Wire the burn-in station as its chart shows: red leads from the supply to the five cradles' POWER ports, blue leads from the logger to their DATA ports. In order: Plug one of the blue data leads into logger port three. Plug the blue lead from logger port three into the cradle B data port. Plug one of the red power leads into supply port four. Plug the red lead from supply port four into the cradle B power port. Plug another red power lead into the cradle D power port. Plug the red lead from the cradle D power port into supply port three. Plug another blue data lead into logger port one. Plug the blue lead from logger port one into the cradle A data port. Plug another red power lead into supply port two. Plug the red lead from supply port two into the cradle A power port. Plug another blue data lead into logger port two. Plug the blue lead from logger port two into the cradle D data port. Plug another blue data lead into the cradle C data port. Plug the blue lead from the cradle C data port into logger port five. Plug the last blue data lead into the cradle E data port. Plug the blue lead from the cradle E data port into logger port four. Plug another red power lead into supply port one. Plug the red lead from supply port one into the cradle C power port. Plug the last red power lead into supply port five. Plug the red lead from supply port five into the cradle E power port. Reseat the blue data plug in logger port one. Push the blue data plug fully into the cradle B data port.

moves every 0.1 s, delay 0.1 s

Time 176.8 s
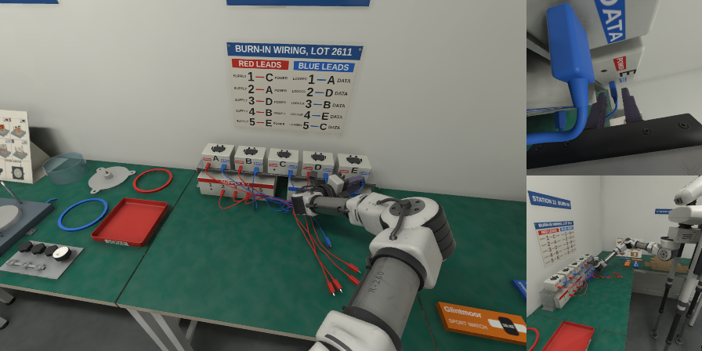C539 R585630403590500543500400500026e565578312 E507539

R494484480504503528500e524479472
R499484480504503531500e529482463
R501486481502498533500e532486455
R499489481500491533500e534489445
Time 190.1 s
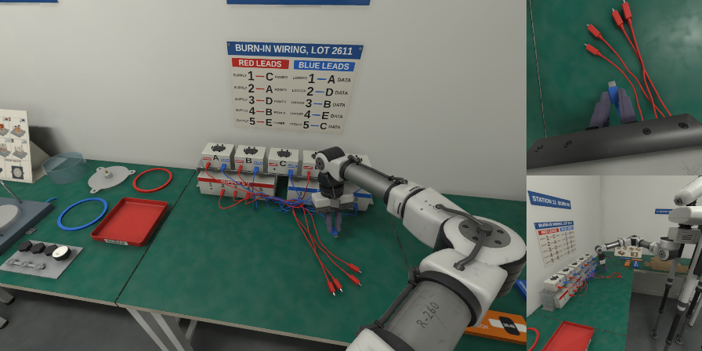C539 R558645365514595472401513495016e577574298 E507539

R504482501500538504500e504498494
R505489501500539502500
R505493502500539502500
R505496502501539502500e508502488
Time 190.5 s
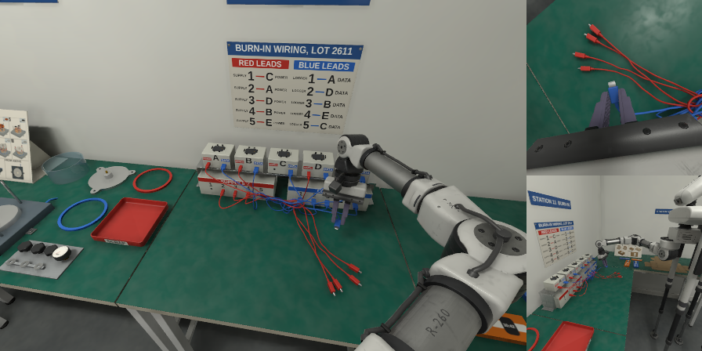C539 R559638366493595471413509548016e579573295 E507539

R505498503501539501500
R506498503501539500500
R505499503501539501500e510502482
R505499502501539501500e510498481
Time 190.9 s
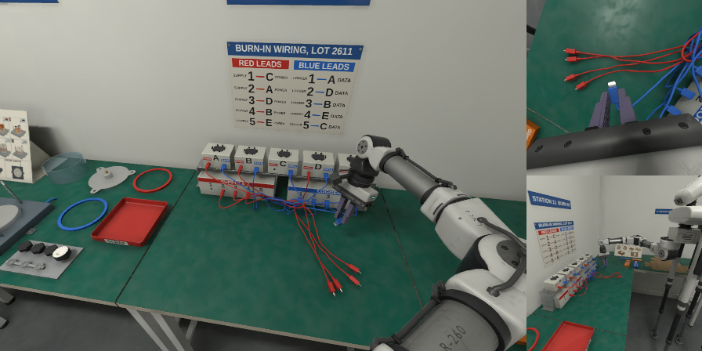C539 R561637367477596481452506588016e583574289 E507539

R505499502501539500500e510498480
R506499503501540500500e510498478
R506499503501540500500e509495478
R506500503501539500500e508494478
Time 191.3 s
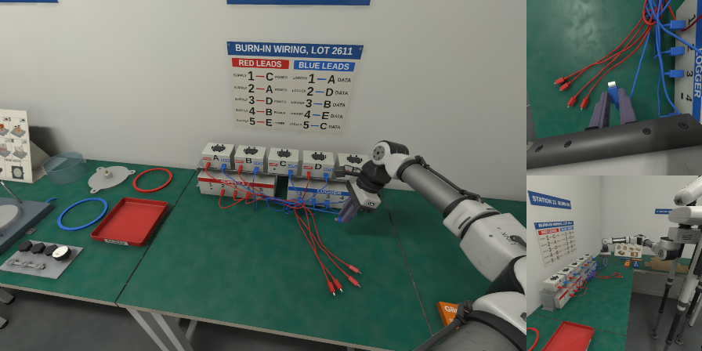C539 R563637368471596496500504600016e587574280 E507539

R505500503501539499500e507493478
R505500503501539499500e505488481
R506500504501539499500e503486485
R507501505501539499500e501485490
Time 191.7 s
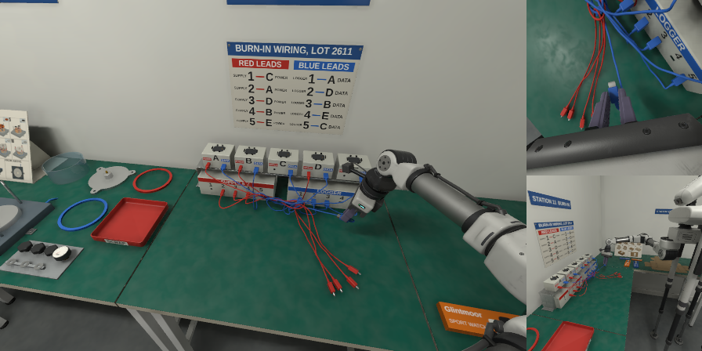C539 R565637369476596516560502580016e590571272 E507539

R506503506500539499500e499483494
R507505508500539499500e497482500
R507509512500539499500e494484510
R508514518500539500500e492489519
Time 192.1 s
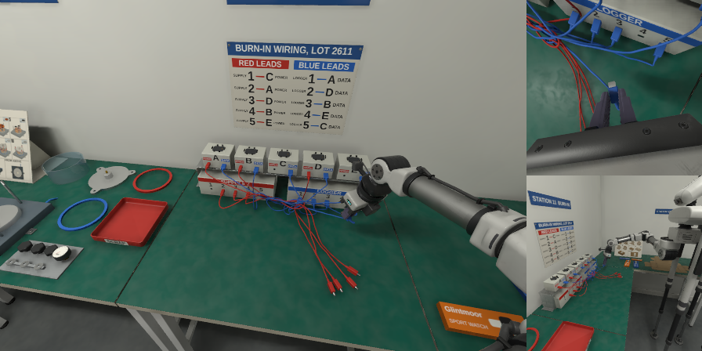C539 R568638373490596527594500535016e589564269 E507539

R509521530500536500500e488499534
R510525540500531500500e485509543
R509523543500519500500e484517543
R507519540
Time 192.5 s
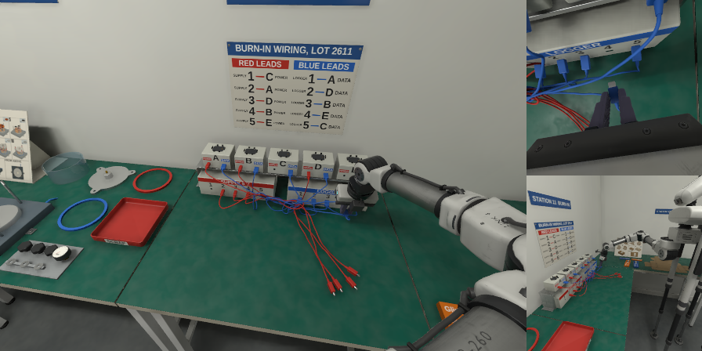C539 R572647386503596529599500487016e585563282 E507539

R504519526
R501520512
R500513503
R500505500500500500500
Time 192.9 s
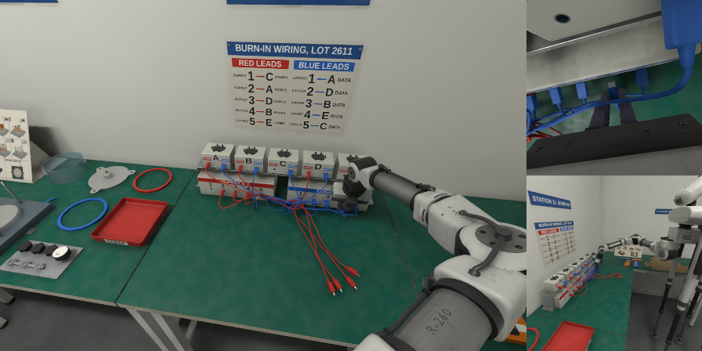C539 R574655395504596529599500485016e580571292 E507539

hold
hold
hold
hold
